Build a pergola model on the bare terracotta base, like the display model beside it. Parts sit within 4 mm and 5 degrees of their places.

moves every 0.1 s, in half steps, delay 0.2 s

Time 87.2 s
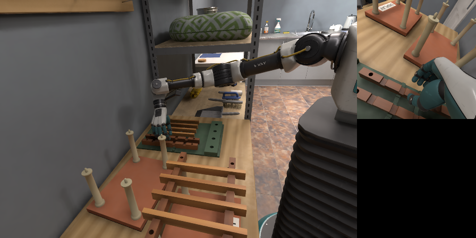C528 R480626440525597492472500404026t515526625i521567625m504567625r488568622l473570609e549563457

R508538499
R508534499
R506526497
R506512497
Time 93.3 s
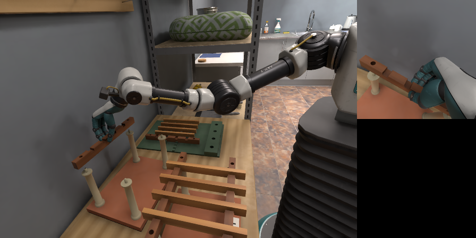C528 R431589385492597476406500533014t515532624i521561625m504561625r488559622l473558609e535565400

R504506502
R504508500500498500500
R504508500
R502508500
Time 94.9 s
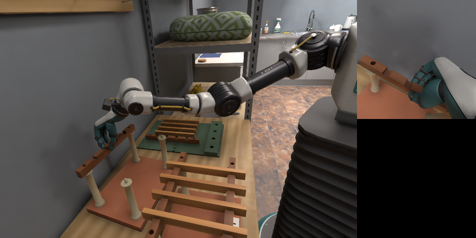C528 R430597385492597476405500532014t515532624i521561625m504561625r488559622l473558609e536567401

hold
hold
hold
hold
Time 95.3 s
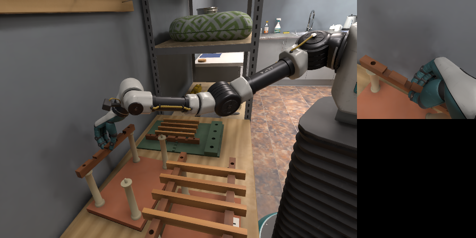C528 R430597385492597476405500532014t515532624i521561625m504561625r488559622l473558609e536567401

hold
Rt498510497i500495498r500498499
Rt499504499i500498499m500499500r500499500
Rt500499500i500501500m500501500r500501500l500501500
Rt500497500i500503500m500503500r500503500l500503500
Rt500495500i500505500m500505500r500504500l500505500
Rt500494500i500506500m500506500r500508500l500510500
Rt500496500i500504500l500510500
Ri500501500
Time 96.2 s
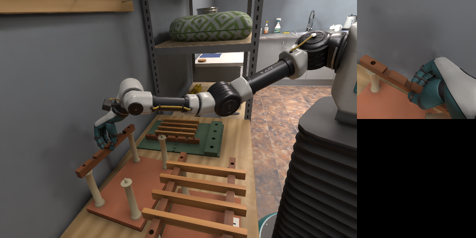C528 R430597385492597476405501532020t515529625i521564625m504564625r488562622l473561609e536567401

hold
hold
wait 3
R504496502
hold
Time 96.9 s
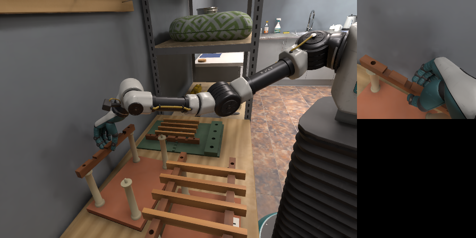C528 R430597385492597476405501532028t515525625i521568625m504568625r488568622l473571609e536567401

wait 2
R504480502t500499500i500502500m500501500r500502500l499501500
R506462501500498500500t500501500i500499500m500499500r500499500l499499500
R512444503500494500500i500499500r500499500
R525442506502490500500l500499500
R545458510504478500500
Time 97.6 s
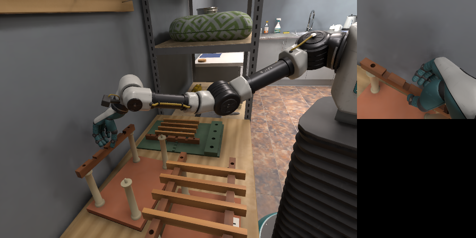C528 R430593385493597475405501531027t515525625i521568625m504568625r488569622l472571609e536566401

R564478514504468500500
R574492517504462500500
R574492517504462500500
R570494515506462499500
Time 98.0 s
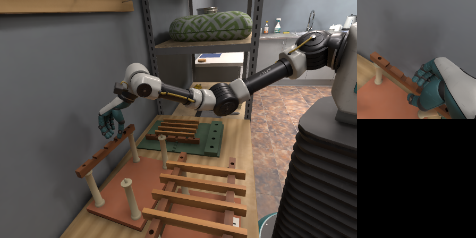C528 R439587388496597477401500516026t515526625i521567625m504567625r488568622l472570609e537571409

R565492512504466500500
R553494509504472498500
R541494506502480498500
R522496502500488498500
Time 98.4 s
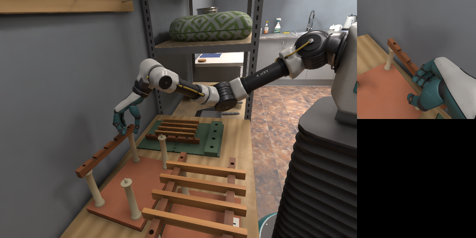C528 R452586391501598480400499492026t515526625i521567625m504567625r488568622l472570609e542576428

hold
hold
R502496500
hold
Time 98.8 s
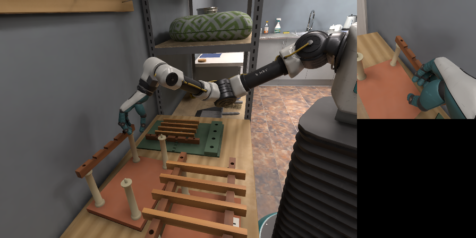C528 R456586391503598481401500484026t515526625i521567625m504567625r488568622l472570609e544575435

hold
hold
R502496502
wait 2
R502496500
hold
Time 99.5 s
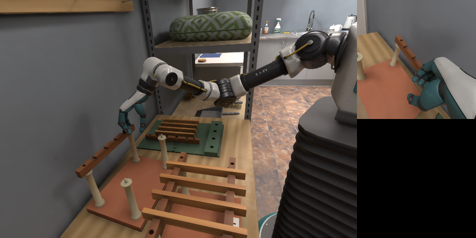C528 R456586392504598481401501484026t515526625i521567625m504567625r488568622l472570609e544575435

hold
B500500496
B501500483
B502499464
R504496502 B503498447
B504498437
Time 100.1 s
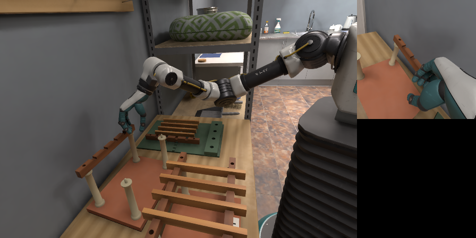C528 R456586394503598481401501486026t515526625i521567625m504567625r488568622l472570609e544575437

B504499434
R503496497500500502500 B504499438
B503499447
B502499462
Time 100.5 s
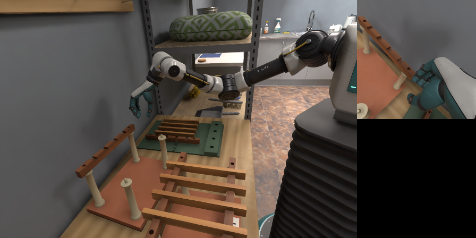C528 R459586426500598480400501503026t515526625i521567625m504567625r488568622l472570609e554575453

R502496499 B501499481
hold
hold
hold
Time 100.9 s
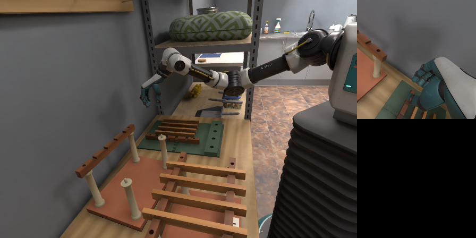C528 R465586446497598481401500514026t515526625i521567625m504567625r488568622l472570609e562575463

hold
hold
hold
R506504500500492500500
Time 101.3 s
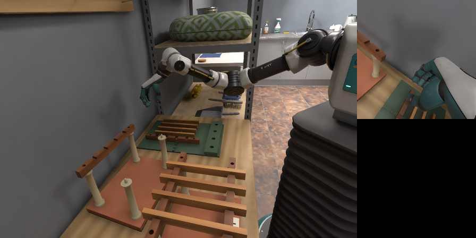C528 R464586446497598481401500514026t515526625i521567625m504567625r488568622l472570609e562575463

R511512500502484499500
R516522502504474500500
R519526503504468500500
R519530505504464500500
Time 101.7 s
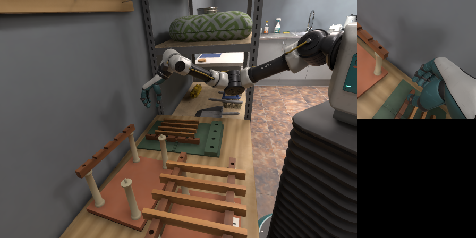C528 R465588446499598481400500507026t515526625i521567625m504567625r488568622l472570609e563575464

R520532502504464500500
R520534502505462502500
R520532502505462502500
R521532504505462502500
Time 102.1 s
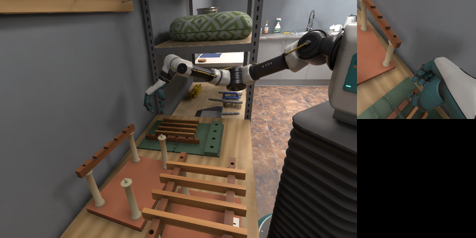C528 R469595447503599485401500483026t515526625i521567625m504567625r488568622l472570609e567573470

R521532504505464502500
R520534502505462502500
R520534502505462502500
R520534502503462503500
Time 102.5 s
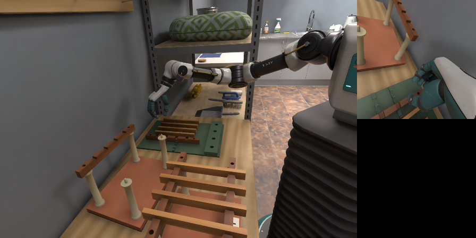C528 R473602449504599490409500458026t515526625i521567625m504567625r488568622l472570609e570572474

R521532504503464503500
R521532504503462503500
R522532502503462503500
R522534502503462503500
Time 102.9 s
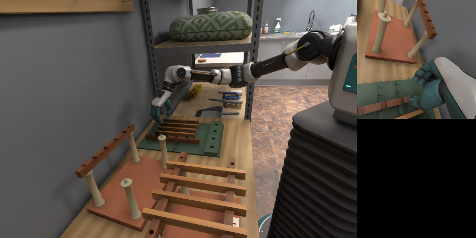C528 R476610450505600494423499436026t515526625i521567625m504567625r488568622l472570609e571572475

R522532502504462505500
R523532503504462505500
R521532504504462505500
R521532504503464503500
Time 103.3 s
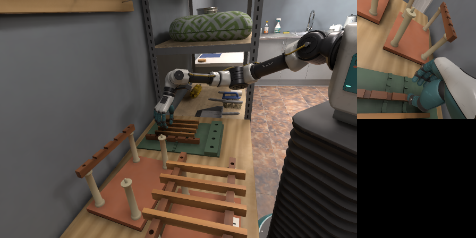C528 R480617450503600497443499418026t515526625i521567625m504567625r488568622l472570609e570573474

R520530502502466504500
R518524501502472504500
R513518501502478504500
R509508501
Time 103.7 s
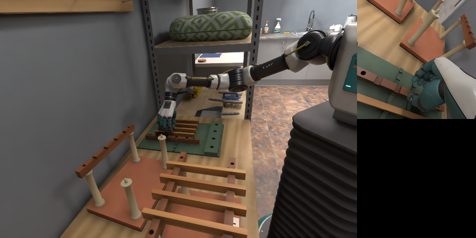C528 R483624451501600499464499407026t515526625i521567625m504567625r488568622l472570609e569575471

R506500500
R504496500500500500500
hold
R502496499
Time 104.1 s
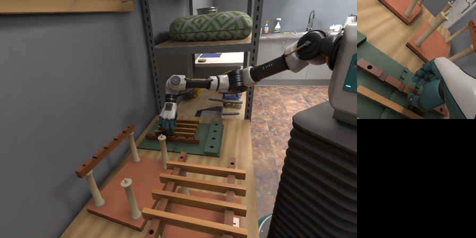C528 R485626452500600500471500404026t515526625i521567625m504567625r488568622l472570609e568576470

hold
hold
R503508497
R500522496
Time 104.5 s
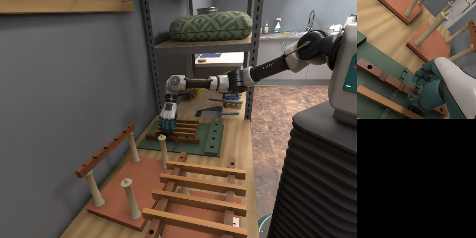C528 R485626452500600500471500404026t515526625i521567625m504567625r488568622l472570609e568576470

R500536494500498500500
R500540496
R503536497
R503528497503500501500
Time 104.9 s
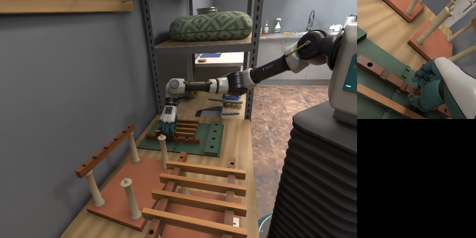C528 R484632451500600499472499404026t515526625i521567625m504567625r488568622l472570609e567578467

R504512498
hold
R504496500
Rt500505500i500496500m500495500r500494500l500495500
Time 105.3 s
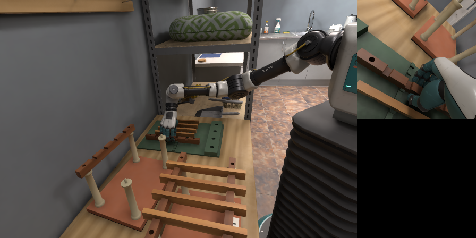C528 R484637451500600500472500404026t515526625i521567625m504567625r488568622l472570609e566580464

hold
Rt500505500i500496500m500495500r500494500l500494500
Rt500505500i500496500m500495500r500494500l500494500
Rt500502500i500496500m500494500r500494500l500494500
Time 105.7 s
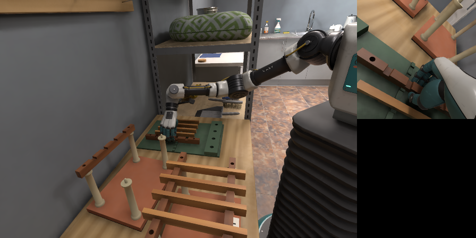C528 R484637451500600500472500404018t515530625i521564625m504563625r488563622l472566610e567580464

Rt500500499i500495500m500499500r500499499l500494500
Rt500506499i500499500m501499499r500497499
Rt501511497i500499499m501498498
Rt501515496i500497498m500497498r500498499
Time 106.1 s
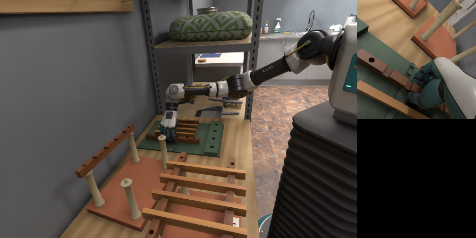C528 R484637451500600500472500404016t515530625i521560626m504561626r488560622l472558610e567580464

Ri500495498r500497499
Ri500494498m500495498
hold
hold
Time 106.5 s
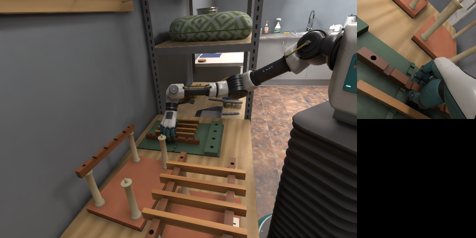C528 R484637451500600500472500404014t515533624i521561625m504561625r487560622l472557610e567580464

R502480499
R502460499
R502434499
R504416494500502500500
R500404478500512500500
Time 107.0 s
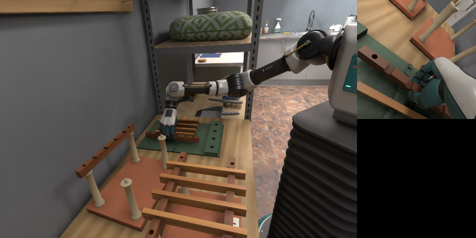C528 R484633451500600501472500404013t516533624i521561625m504561625r487559622l472557610e567579465

R495400461500522500500
R490410446500532500500
R488422436500536500500
R487434432498538501500
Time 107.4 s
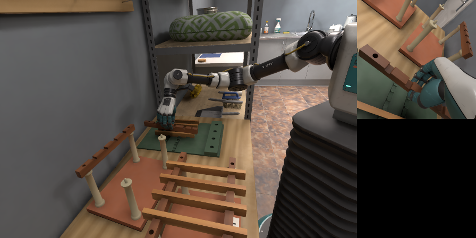C528 R483615446500600501462501407013t516532624i521561625m504560625r487559622l472557610e568574471

R486432430498540501500
R486434430498540501500
R486436430500540500500
R487442432500540500500
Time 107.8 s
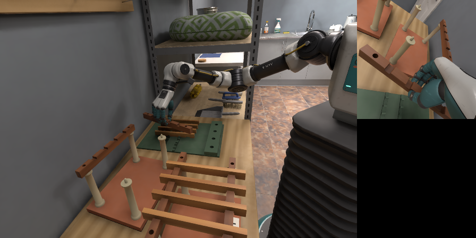C528 R480602433500600501439500420013t516532624i521561625m504560625r487559622l472557610e568575470

R484446431500540500500t499512496m500497499r501497499
R486452430500540500500
R486458430500540500500
R487466432500540500500
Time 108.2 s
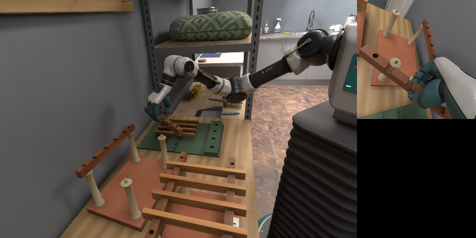C528 R477591420500600500420500440013t516533624i521561625m504561625r488559622l472557610e562582457

R487472432500540500500
R488478434501538502500
R488484434503538501500
R486490434502540499500
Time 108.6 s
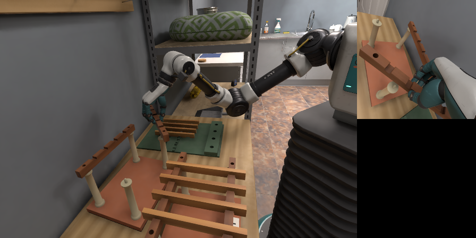C528 R473585406501600499407500464013t516532624i521561625m504561625r488559622l472557610e556586433

R487496432500540500500
R488502434501538502500
R488506434503538501500
R485506433503540501500t498512497
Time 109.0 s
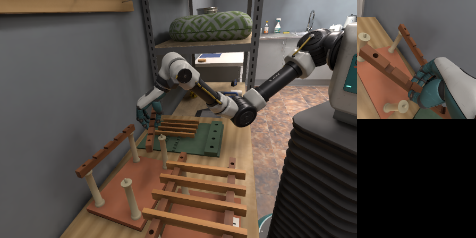C528 R470584393501600499401501490013t516533624i521561625m504561625r488559622l472557610e554586410

R488508434500538500500
R487508438500536500500
R490506444501534502500
R492504454501528502500
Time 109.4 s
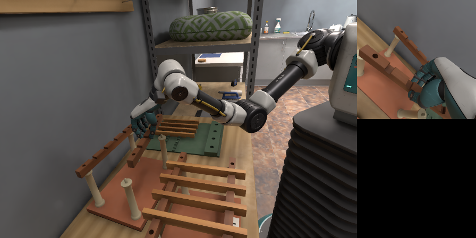C528 R467587380501600499401501516013t516532625i521561625m504561625r488559622l472557610e556582393

R496502465501520502500
R499500481
hold
R502496499
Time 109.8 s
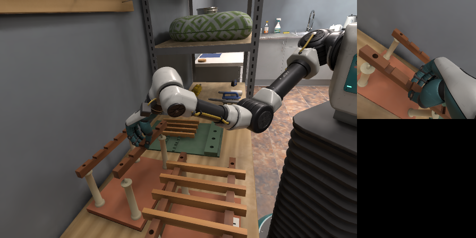C528 R465588371500600500406500533013t516532625i521561625m504561625r488559622l472557610e557576384

hold
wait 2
R504498498
R504502498499498498500
R504504498
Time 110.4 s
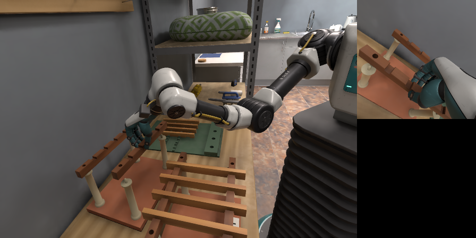C528 R465588371500600500406500533013t516532625i521561625m504561625r488559622l472557610e557576384

R502506499502496499500
R502506499502496499500
R502508499
R503508501
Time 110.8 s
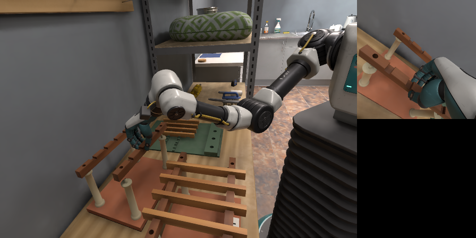C528 R465590371501600500405501531013t516532625i521561625m504561625r488559622l472557610e557576384

R504510500500498500500
R504508498
R504506498
R502506499
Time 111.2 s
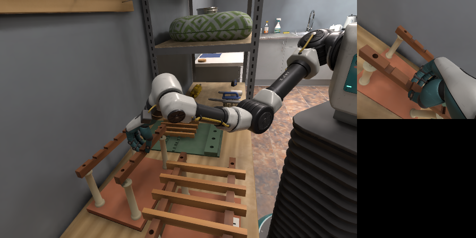C528 R465593371502600500405501530013t516532625i521561625m504561625r488559622l472557610e557577385

R504506498
R502506499
R504506498
R502506499
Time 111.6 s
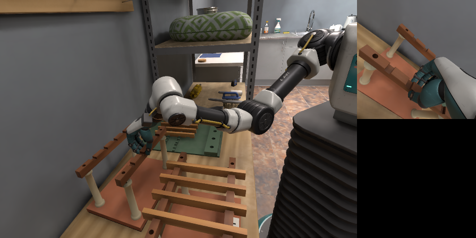C528 R465595371502600500405501530013t516532625i521561625m504561625r488559622l472557610e558578385

R504506498
R504506498t497512496
R504506500
hold
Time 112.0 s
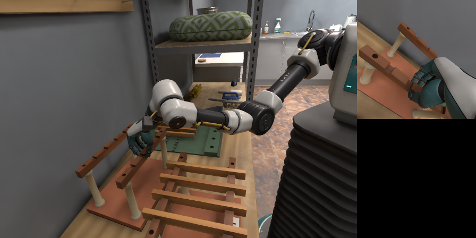C528 R465597371502600500405501530013t516532625i521561625m504561625r488559622l472557610e558579385

hold
R502500499
hold
R502496499
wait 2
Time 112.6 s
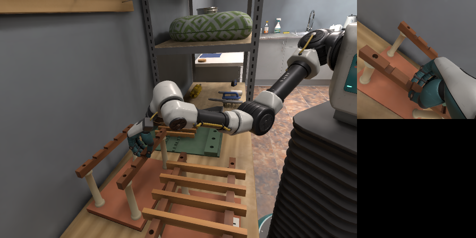C528 R465597371501600500405501530013t515532624i521561625m504561625r488559622l472557610e558579385

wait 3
Rt498510497r500498499
Rt499504499i500498500m500499500r500499500
Rt500499500i500501500m500501500r500501500l500501500
Rt500497500i500503500m500503500r500503500l500503500
Rt500496500i500505500m500505500r500504500l500505500
Rt500494500i500506500m500506500r500509500l500508500
Rt500496500i500503500r500507500l500507500
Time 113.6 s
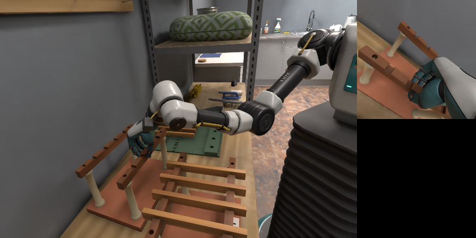C528 R465597371502600500405501530017t515530625i521563625m504562625r488560622l472558610e558579385

R504496498l500508500
hold
hold
hold
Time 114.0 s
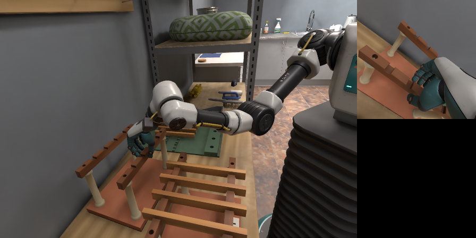C528 R465597371502600500405501530027t515526625i521568625m504568625r488569622l473567610e558579385

R502480499t500499500i500502500m500502500r500501499l500502500
R503462501t500503500i499500500m500499500r500498499l500498500
R503436503500502500500t500502500i500498500m500498500
R504426514500504500500r500498500
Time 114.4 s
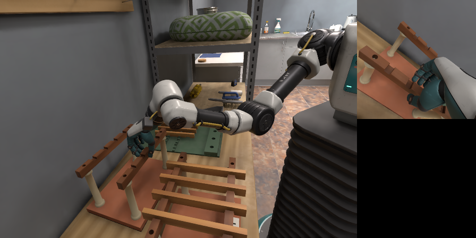C528 R465596371502600500405501530028t515525625i521568625m504569626r488569622l473571610e558579385

R503442549498516501500
R503474585496528502500
R504508609494536502500
R504522613494536502500
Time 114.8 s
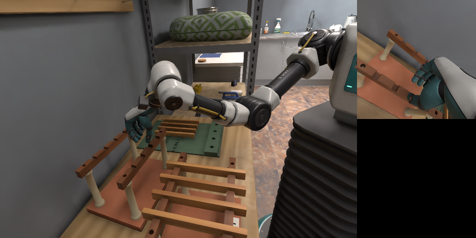C528 R465584377501600499407501537024t515527625i521566625m504566625r488567621l473568610e555575386

R503528611494538502500
R504528609495536504500
R507528610495538504500
R508528609495538504500
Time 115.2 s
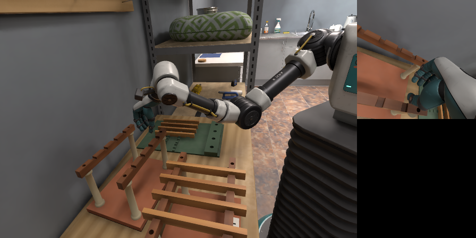C528 R465589399499600495419502559024t515527625i521566625m504566625r488567621l473568610e553581398

R511528610496538506500
R515530609498538505500
R521530608498538505500
R525530607498538505500
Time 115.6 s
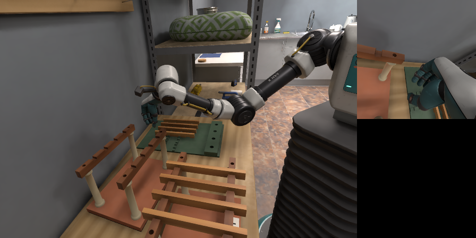C528 R466596421494600493437502577024t515527625i521566625m504566625r488567621l473568610e554586413

R529530607498538505500
R532530604499538507500
R536530602499538507500
R540530601499538507500
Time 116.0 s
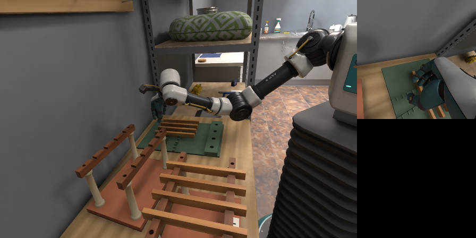C528 R470603443488599493459502591024t515527625i521566625m504566625r488567621l473568610e558589429

R544528601499538507500
R550530599500538506500
R551530598500540506500
R551528596500538506500
